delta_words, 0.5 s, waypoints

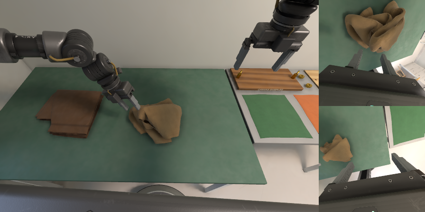R 306 293 370, 0 100 0, 100 0 -6, 110. L -118 497 356, 40 91 -12, 87 -42 -25, 53. Base. Head 3 54. Camera 647, 0 81 59, 100 0 0

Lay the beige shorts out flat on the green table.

R right 0 L right 30 down 64 near 9 tipright 1 B500500500
